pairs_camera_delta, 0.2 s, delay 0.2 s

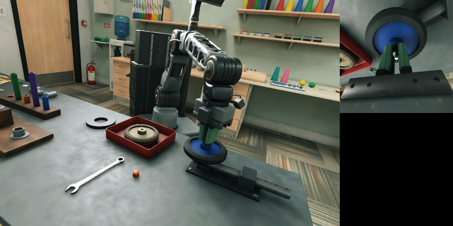R 109 68 534, -12 92 37, 66 35 -66, 12. Base. Camera 366, 11 -92 -38

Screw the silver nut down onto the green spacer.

position x=+0 y=+0 z=+0 rotation rx=+0.0 ry=-0.1 rz=+0.0 grip=+11
